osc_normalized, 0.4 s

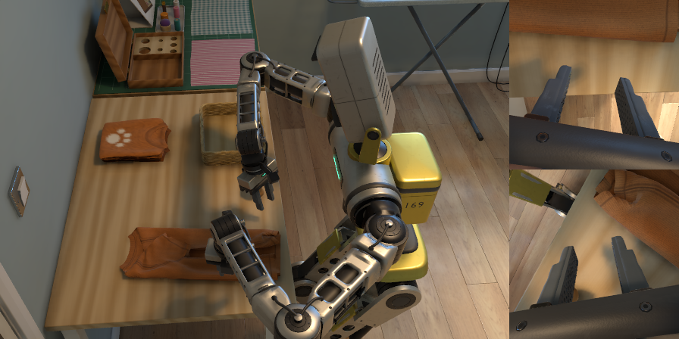R 278 -90 96, -20 15 -97, 70 71 -4, 36. L 378 143 100, -5 -12 -99, -97 23 2, 47. Base. Camera 381 918 1271, -5 -69 -72, -100 7 0

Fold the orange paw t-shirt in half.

[-0.014, 0.023, -0.027, 0.087, -0.006, 0.310, 0.34, -0.163, 0.062, -0.016, -0.067, 0.044, -0.397, 0.23, 0.000, 0.000, 0.000]
